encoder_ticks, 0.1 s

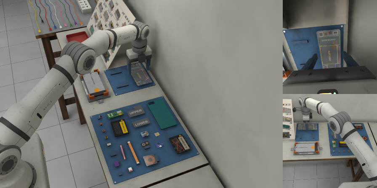R joints -35 66 43 0 72 -57, 671 420 35, -1 -1 -100, 100 3 -1, 85. Torso joints 440. Camera 291 -598 965, 26 66 -71, 94 -35 2
1655,2794,2532,2048,2871,1396,85,440

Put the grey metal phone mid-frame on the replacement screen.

1655,2795,2534,2047,2865,1396,85,440
